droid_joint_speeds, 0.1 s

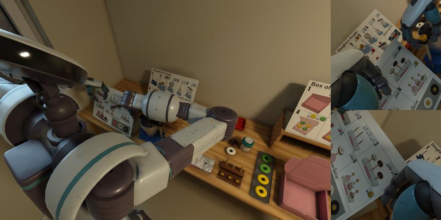R joints 86 15 -95 125 39 -77 70, 418 222 1020, 1 0 -100, 72 70 0, 33, tips 21 31 153, 30 84 154, 6 84 154. L joints 54 121 -67 140 92 -25 -3, 341 451 1099, 0 0 -100, -91 42 0, 28, tips 21 -34 153, 30 -82 155, 5 -82 155. Torso joints 554. Base. Camera -7 -418 1775, 53 47 -70, 63 -78 -4

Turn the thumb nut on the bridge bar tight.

[0.12, 0.35, 0.03, -0.08, 0.16, 0.32, -0.31, 0.74, -0.012, -0.012, -0.001, 0.000, 0.000, 0.000, 0.000, 0.000, 0.000, 0.04, 0.04, -0.02, -0.01, 0.11, 0.02, -0.11, 0.76, 0.000, 0.000, 0.000, 0.000, 0.000, 0.000, 0.000, 0.000, 0.000, -0.009, 0.000, 0.000, 0.00]
